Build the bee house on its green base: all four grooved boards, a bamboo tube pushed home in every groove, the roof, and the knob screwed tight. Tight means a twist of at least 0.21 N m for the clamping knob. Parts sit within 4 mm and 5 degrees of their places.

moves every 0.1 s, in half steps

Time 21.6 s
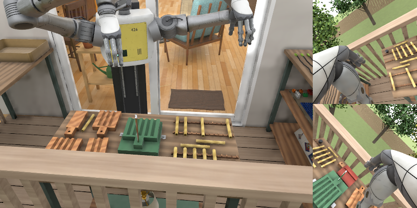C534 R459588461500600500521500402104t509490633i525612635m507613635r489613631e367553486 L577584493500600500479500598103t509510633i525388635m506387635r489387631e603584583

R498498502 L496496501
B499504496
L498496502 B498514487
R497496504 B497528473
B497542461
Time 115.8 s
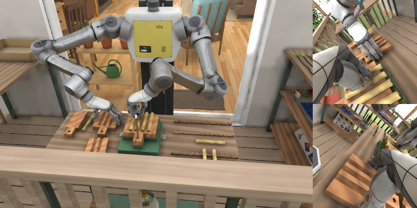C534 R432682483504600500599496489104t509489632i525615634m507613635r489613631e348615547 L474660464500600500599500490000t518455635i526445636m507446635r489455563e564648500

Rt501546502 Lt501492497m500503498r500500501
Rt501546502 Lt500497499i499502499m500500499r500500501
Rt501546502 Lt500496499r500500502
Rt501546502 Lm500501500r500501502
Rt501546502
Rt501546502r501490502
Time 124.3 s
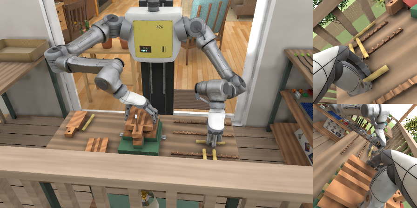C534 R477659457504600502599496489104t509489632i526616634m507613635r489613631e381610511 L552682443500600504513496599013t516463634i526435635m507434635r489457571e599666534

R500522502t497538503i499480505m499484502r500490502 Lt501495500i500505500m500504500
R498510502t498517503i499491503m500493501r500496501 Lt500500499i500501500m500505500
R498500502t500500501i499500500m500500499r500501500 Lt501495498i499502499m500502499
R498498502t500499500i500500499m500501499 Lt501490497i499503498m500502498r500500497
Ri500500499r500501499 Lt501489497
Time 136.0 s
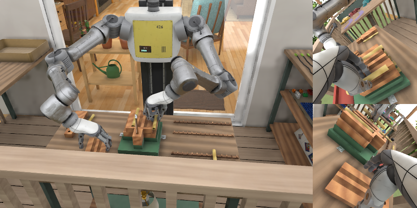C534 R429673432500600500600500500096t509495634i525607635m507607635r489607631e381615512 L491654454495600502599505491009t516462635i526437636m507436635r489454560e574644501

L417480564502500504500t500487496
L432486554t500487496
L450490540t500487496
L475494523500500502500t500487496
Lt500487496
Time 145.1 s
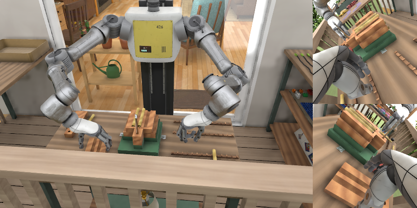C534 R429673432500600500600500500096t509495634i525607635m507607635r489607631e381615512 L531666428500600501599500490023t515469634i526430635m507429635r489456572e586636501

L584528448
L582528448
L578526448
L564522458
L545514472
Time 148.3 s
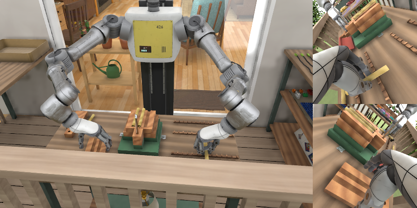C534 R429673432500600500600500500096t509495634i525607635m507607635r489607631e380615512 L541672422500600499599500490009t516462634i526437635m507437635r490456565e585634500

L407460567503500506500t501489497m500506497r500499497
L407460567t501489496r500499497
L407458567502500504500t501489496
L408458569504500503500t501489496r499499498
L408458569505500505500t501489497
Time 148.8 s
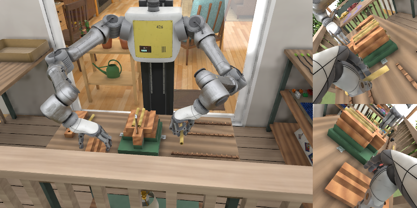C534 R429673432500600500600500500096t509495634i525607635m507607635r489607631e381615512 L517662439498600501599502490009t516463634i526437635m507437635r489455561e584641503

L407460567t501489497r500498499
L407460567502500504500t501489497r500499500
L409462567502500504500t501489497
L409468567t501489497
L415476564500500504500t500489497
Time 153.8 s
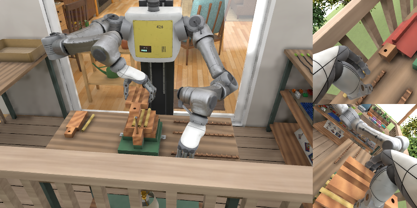C534 R477630456500600500600500490079t511502634i525598635m507598635r489599631e384593508 L522670406497600507540495592023t515469634i526430635m507430635r489457571e573643500

Rt502544494 L539528419495448493500
Rt502544494 L529522436497460492500
Rt502544494 L517514460497474494500
Rt501544494 L508504483
Rt501544494 L502498500498496498500
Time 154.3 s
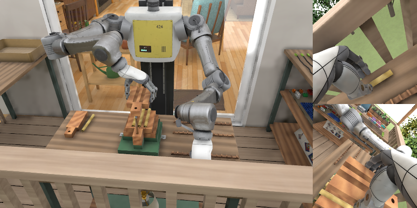C534 R478630456500600500599500490079t511502634i525598635m507598635r489599631e383593508 L529675391500600505510495599023t515469634i526430635m507430635r489457571e564638495

Rt501544494
Rt501544494
Rt501544494
Rt501544494i498475499
R498496502t501544494 L496496502
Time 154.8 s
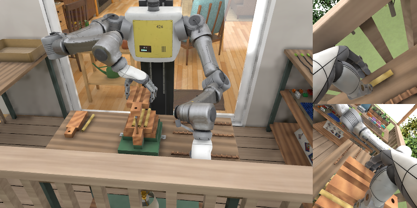C534 R478630456500600500599500490079t511502634i525598635m507598635r489599631e383593508 L529675391500600505509495599023t515469634i526430635m507430635r489457571e564638496

Rt501544494
Rt501544494
Rt501544494 L498496504
Rt501544494
R500498502t501544494
R498500502t501544494
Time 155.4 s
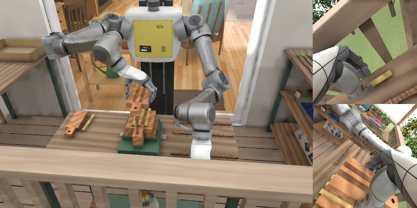C534 R478630456500600500599500490079t511502634i525598636m507599635r489599631e383593508 L528675392500600505509495599023t515469634i526430635m507430635r489457571e563638496

R498504504t501544494
R498506504t501544494r501493500
R498508502t501544494
R498510502t500544494
R500514502t500544494
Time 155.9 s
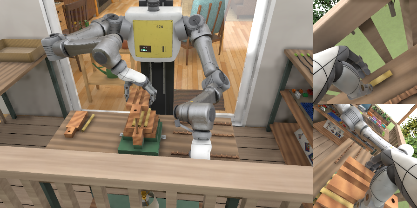C534 R477633456500600500599500490079t511502634i525598636m507599635r490599631e383594508 L528675392500600505509495599023t515469634i526430635m507430635r489457571e563638496

Rt500544494
Rt500544494
Rt500544494
R500496504t500544494
R500500504t500544494
R500520502t500544494
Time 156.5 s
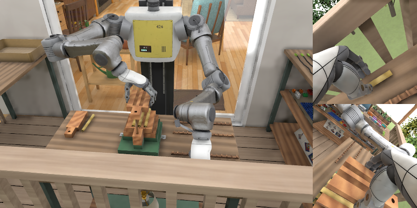C534 R477635456500600500599500490079t511502634i525598636m507599635r490599631e383595509 L528675392500600505509495599023t515469634i526430635m507430635r489457571e563638496

R500546502500500502500t500544494
R500570502t500544494
R500578502t500544494
R500566502t500544494e502542502
R500546502t500544494r500493501e504528500
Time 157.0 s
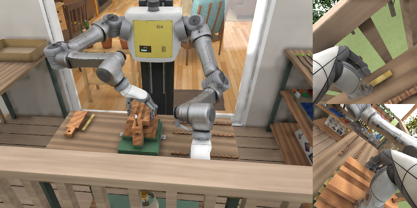C534 R477652456499600500599501490079t511502634i525598636m507599635r490599631e383605509 L528676392500600505509495599023t515469634i526430635m507430635r489457571e563639496

R500532502500502500500t500544494e504520500
R500524504t499534497i499481500m500490499r500495500
R498508502t499511500i500494500m500497500r500498500
R498500502t500500501i500501500m500501500r500501500
R500498502t500499500r500501500
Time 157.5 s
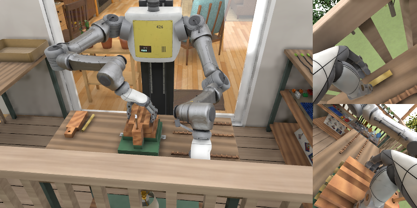C534 R477656456500600500599500489083t510500634i525599635m507600635r489600631e383607509 L528675392500600505509495599023t515469634i526430635m507430635r489457571e563639495

Ri500501500m500501500r500501500 L500496502
Ri500501500m500501500r500501500
Rt500499500i500503500m500503500r500503500
Rt499494500i500507500m500507500r500508500
Rt499492499i500508500m500508500r500508500
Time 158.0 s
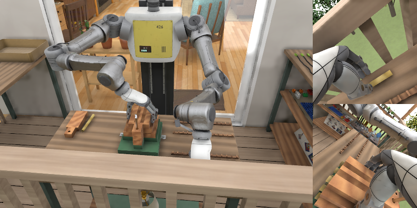C534 R477656456500600500599501489093t510496634i525605635m507605635r489606631e383607509 L528675392500600505509495599023t515469634i526430635m507430635r489457571e563639495

Rt499495500
Rt500499500r499502500
R500496504
hold
hold
hold
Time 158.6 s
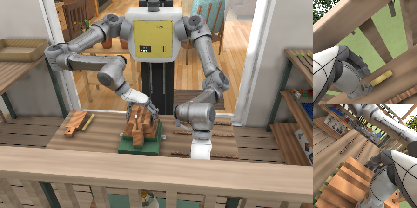C534 R477656456500600500599501489099t509493634i525609635m507609635r488609631e383607509 L528675392500600505509495599023t515469634i526430635m507430635r489457571e563639495

R502470502 L500510504
R500448502 L499522506500502500500t500496499i499503499m500502499r500500499
R489450507 L499526506t500499500i500502500m500502500r500500501
R470468516500500502500 L500522504t501496500i500505500m500505500
R443484525501502506500 L500514502t500498501r500500501
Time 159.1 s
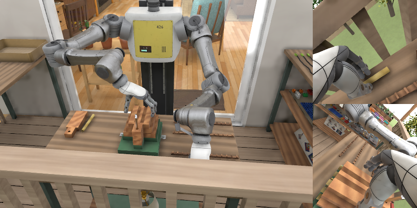C534 R475648457499600500599501489099t509493634i525609635m507609635r488609631e380602510 L528681392500600505510495599018t516467634i526433635m507432635r489457571e563641496

R417490532501504508500 L500506502t500497501i500505500m500505500
R406496537503504508500 Lt500497500i500505500m500505500
R402498540503504508500e434486554 Lt501495500i500505500m500505500
R402508540503504510500 Lt500499500i500505500m500505500
R404516540503504510500 Lt500496499i499501499m500501499
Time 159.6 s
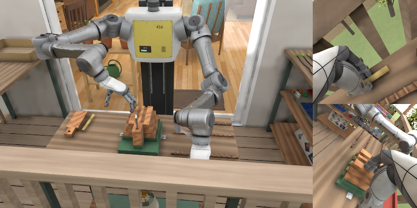C534 R451648466492600501599508485099t509493634i525609635m507609635r488609631e364598523 L528682392500600505510495599010t516465635i526438636m507439636r489457572e563641497

R406524537503506510500 L500500504t501491497i499503498m499502498r500500497
R408532537501504508500 Lt501490497i499502498
R410538537501504508500 Lt501490498i500504499m500504499r500500497
R410540537503504510500 Lt501492498m500504499r500500497
R411540535503504510500e466496552 Lt501492498r500500497
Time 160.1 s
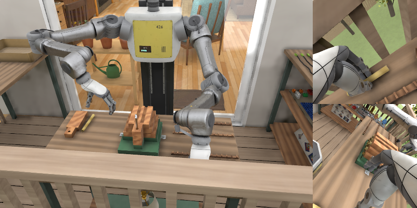C534 R427657475485599503597515482099t509493634i525609635m507609635r488609631e350598540 L528682392500600505510495599009t516464635i526438635m507438635r489457568e563641497

R417538534501504508500
R433530528501504506500 Lt501491498i499504499r500499497
R450522522501502506500
R473510511
Lt501491498r500499498
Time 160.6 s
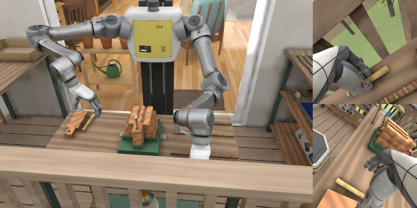C534 R411665482481598504596520479099t509493634i525609635m507609635r488609631e344597551 L528682392500600505510495599009t516464635i526439636m507439635r489456564e563641497

hold
hold
Lt501491497r500499499
hold
R504496500
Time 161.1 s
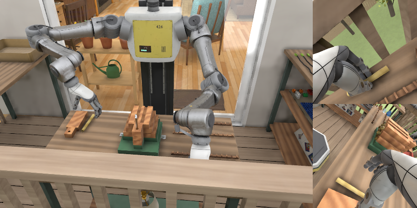C534 R411665482480598504596520479099t509493634i525609635m507609635r488609631e344596551 L528682392500600505510495599009t516464635i526439636m507439635r489454562e563641497

hold
hold
Lt500491498
Lt500491498
Lt500491498
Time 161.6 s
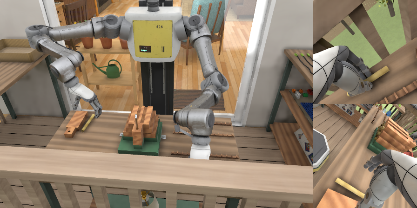C534 R411664481480598504596520479099t509493634i525609635m507609635r488609631e344597551 L528682392500600505510495599009t516464635i526439636m507439635r489454562e563641497

Rr500499500 Lt500491498
Rt500499500i500502500m500501500r499480499 Lt500491498
Rt500498499i500503499m500503500r499447482 Lt500491498
Rt500497499m500503500r500439455 Lt500491497
Rm500503500r501460446 Lt500491497
Ri500501500r502485463 Lt500491497
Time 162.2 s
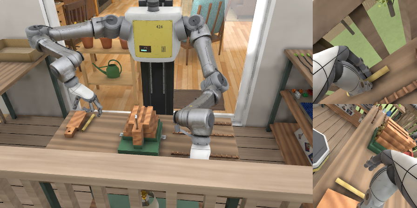C534 R411665481480598504596520479104t509491633i525612635m507612635r488545590e344597551 L528682392500600505510495599009t516464635i526439636m507439635r489454562e563641497

Lt500491498
Rr501499493 Lt500491498
R502500502t501505501i500495501m500498500r500501495 Lt500491498
R502518502t501509501i500492501m500495500 L502496502t500491498
R502538502t502511501i500490500m500491500 L502492502t500491497
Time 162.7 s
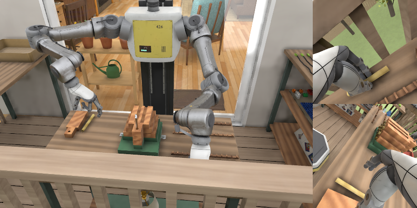C534 R411666481480598504596520479098t509495634i525607636m507611635r489543572e344597551 L528682392500600505510495599009t516464635i526439636m507439635r489454562e563641497

R502546502t502511500i500490500m500490500 L500480502t500491497
R502540502t502510500i500490500m500489500 L501468506t500491497
R500522504t502510500i500490500m500489500 L496458519498508500500t500492498
R502506504500500500500t502511500i500489500m500489500 L490458537500518500500t500492498
Rt502511500i500489500m500489500 L480458565500530500500t500492498
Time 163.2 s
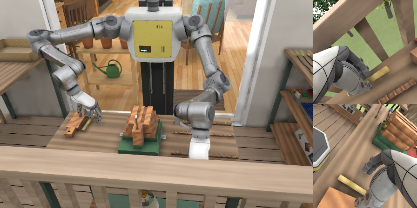C534 R411675481480598504596520479065t512511634i525591636m507594635r489544572e345602550 L527675395501600504516496599008t516463635i526439636m507439636r489454562e566641497

Rt502511500i500489500m500489500 L474458586502540500500t500492498
Rt502509500i500489500m500489500 L469456598502548502500t500492497
Rt501509500i500489500m500489500 L468456603502550502500t500492497
Rt501508500i500494500m500489500 L466456603504550502500t500492498
Rt501508501i500494500m500495500 L466456603504548502500t500492498
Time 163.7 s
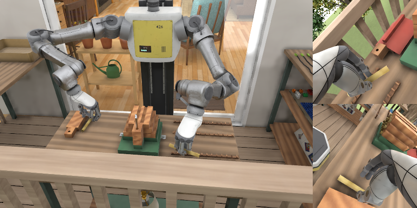C534 R411675481480598504596520479033t515526634i525574636m507576635r489544572e345602550 L519664419503600503552496585008t516463634i526439636m507439636r489454562e578647504

R500496502t500502500i500496500m500495500 L466456603504550502500t499492498
Rt500503500m500496500 L466458603504550500500t499492498
Rt500503499i500497499m500497499r500500499 L468454603504550500500t499492498
Rt500501500i500499500m500499500r500500499 L464454601504550502500t499492498
Rt500501500i500499500m500499500 L448454589504552502500t499492498
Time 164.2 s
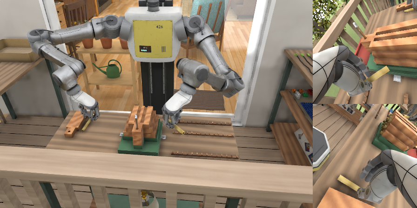C534 R411675481480598504596520480022t515531634i525569635m507571635r489544571e345602550 L510654445504600503583495555008t516463634i526439636m507439636r489454562e585646506

Rt500504499i500498499m500497499r500500498 L430456573504552502500t499492498
Rt500501500i500500499m500499500r500500501 L412464557504552502500t499492497
Rt500499500i500501500r500500501 L399474546502552502500t499492497
L394484541502552502500t499492497
L398490540502550502500t499492498
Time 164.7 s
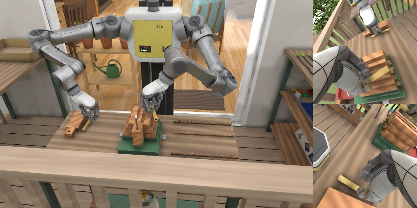C534 R411675481480598504596520480022t515531634i525570635m507570635r489544571e345602550 L487647459505600502599494512008t516463634i526439636m507439636r489454562e572640498

L418494536502542502500t499492498
L441496527500530502500t499492498
L470496516500516502500t499492498
Lt499492498
Lt499492498
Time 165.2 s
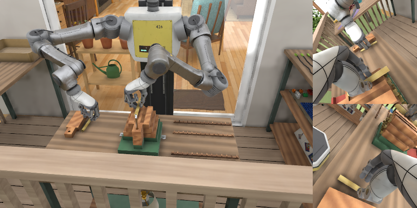C534 R411675481480598504596520480023t515531634i525570635m507570635r489544571e345602550 L473646464506600501599495489008t516463634i526439636m507439636r489454562e561637495

Lt499492498
Lt499492498
Lt499492498
L504496502t499492497
L506496499t499492497
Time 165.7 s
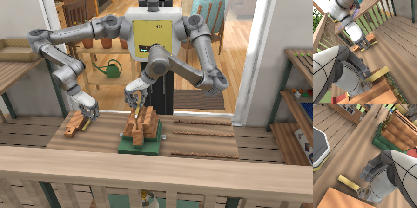C534 R411675481480598504596520479023t515531634i525570635m507570635r489544571e345602550 L474646464505600502599495489008t516463634i526439636m507439636r489454562e561637495

Lt499492497
Lt499493498
Lt499493498
Lt499493498
R502504502 L502502500t499492498
R500516500 L501512494498500500500t498492498
R500526498 L501518490496498500500t499496499i499502499m500502499
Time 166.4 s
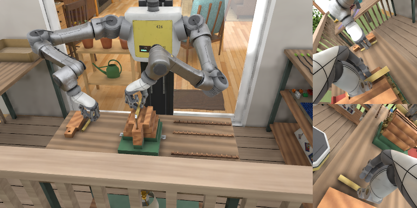C534 R411676481480598504596520479023t515531634i525570635m507570635r489544571e345603550 L474647463505600501599495489008t516463634i526439636m507439636r489454562e561638495

R500528500 L501514488t500500499i500501500m500501500
R502520502500500498500t500502500i500498500m500499500 L501506490t500501500i500499500m500499500
R502508502497500494500t500504500m500498500r500500499 L501500494
R502500502497500490500t500500501i500499500m500499500r500499500 Lt500501500i500498500m500498500
R502498502497500490500t500501500r500500501 L502494502t500502500i500496500m500496500r500501501
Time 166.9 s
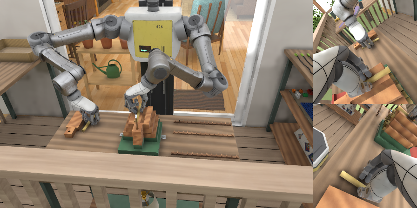C534 R411681481484599503596516479019t516533634i525568635m507568635r489543571e345606551 L474650460505600500599495490011t516465634i526438636m507437636r489454562e561639495

R502500502497500490500r500500501 L502494502t499503500i500494500m500494500r500502505
R502500502497500490500 Lt500502500m500496500r500501506
R502500502499500488500 Lr500501506
R502500502499500488500t500504499i500499500m500498499r500500498 L502496502r500501505
R502498502499500492500t500507499i500498500m500497499r500500497 Lt500499500
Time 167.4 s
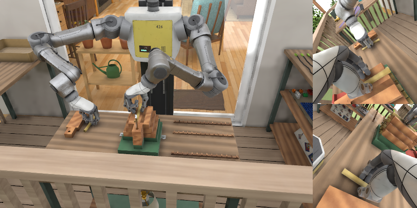C534 R411682481494600502598506479017t516534634i525567635m507568635r489543571e344607554 L474650460505600500599495490019t516467634i526432636m507432636r489456569e561638495

R502498502t500506499r500500497
Rt500504499m500498500r500500497 Lr500500501
Rt500503499i500498500m500498500r500500497
Rt500503499r500500497
Rt500503499r500500497
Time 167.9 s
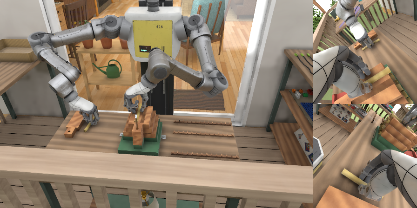C534 R411682481495600501598505479010t517539633i525566635m507565635r489543566e343607554 L474650460505600500599495490018t516466634i526432636m507432636r489457571e561638495

Rt500503499i500498499m500498499r500501497
Rt500503499
Rt500503499r500501498
Rt500503500r500501498
Rt500503500
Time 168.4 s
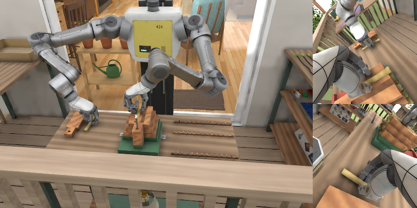C534 R411682481495600501598505479010t517539633i525565635m507565634r489545563e343607554 L474650460505600500599495490018t516466634i526432636m507432636r489457571e561638495

Rr500501499
Rt500504499
Rt500504499
R502496502t500504499i500498500
Rt500504499
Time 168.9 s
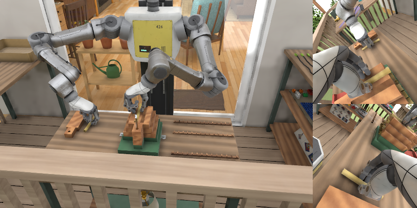C534 R411682481495600501598505479010t517539634i526565635m507565634r489546562e343607554 L474650460505600500599495490018t516466634i526432636m507432636r489457571e561638495

Rt500504499m500498500
Rt500504499
hold
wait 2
R502494502 L502484502
R502490502 L504472502498498500500t500502500i500499500m500498500
